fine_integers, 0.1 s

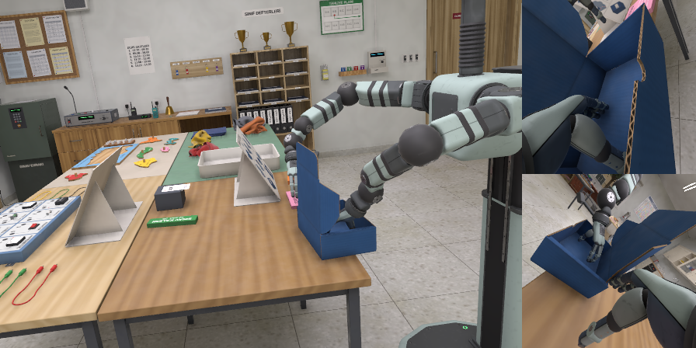R 535 -211 882, 3 18 -98, 16 97 19, 81, tips 12 -11 103, 14 87 105, 3 90 105, -10 90 102. L 456 11 792, 3 -2 -100, -80 60 -4, 81, tips 12 12 102, 17 -89 104, 3 -91 104, -10 -90 102. Base. Camera 748 1165 1355, -6 -96 -27, -99 9 -10
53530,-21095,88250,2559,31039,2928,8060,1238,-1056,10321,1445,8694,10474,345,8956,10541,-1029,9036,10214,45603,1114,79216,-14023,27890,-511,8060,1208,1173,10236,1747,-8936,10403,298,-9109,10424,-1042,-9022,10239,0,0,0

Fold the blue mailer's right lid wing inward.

51815,-18574,88932,2574,31354,239,8060,1303,-1029,10350,1797,8860,10434,300,8938,10489,-1023,9081,10215,45560,1254,78103,-14023,27898,-461,7435,1513,637,10361,1750,-8960,10454,345,-9348,10455,-1036,-9020,10242,-8,2,-2
